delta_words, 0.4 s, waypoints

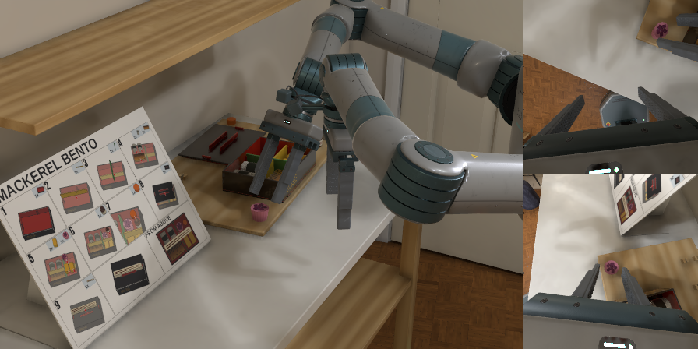R 9 813 1571, -38 84 -40, -73 0 69, 52. L 143 755 1411, 0 100 0, -7 0 100, 128. Base. Camera 880, 0 44 90, 100 0 0

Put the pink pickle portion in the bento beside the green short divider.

R left 13 down 27 near 13 tipaway 0 L right 0 B500500500
